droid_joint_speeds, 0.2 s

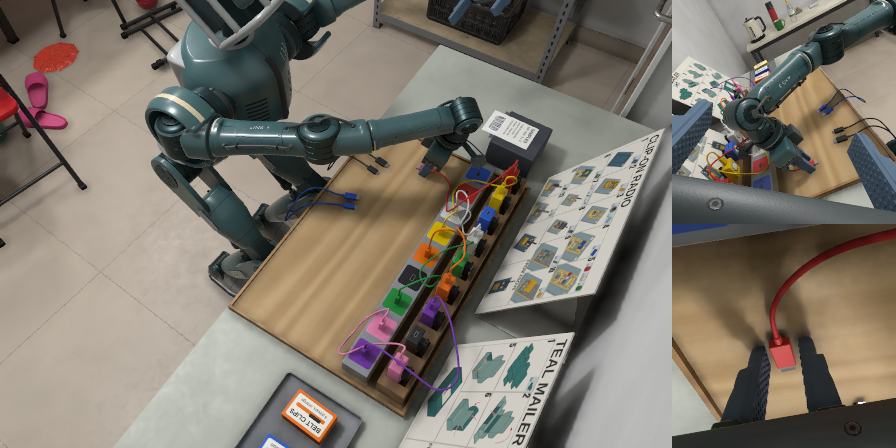R joints 97 -19 -92 24 -73 107 41, 510 76 23, -27 -2 -96, 8 -100 0, 25. L joints 110 58 -86 61 -11 96 -105, 477 287 305, -7 -98 -19, -77 18 -61, 110. Torso joints 204. Base. Camera 774 -768 1081, -29 47 -84, 85 52 0

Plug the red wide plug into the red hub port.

[0.01, 0.02, 0.01, 0.04, 0.01, -0.01, 0.06, 1.00, 0.00, 0.00, 0.00, 0.00, 0.00, 0.00, 0.00, 0.00, 0.000, 0.000, 0.000, 0.00]
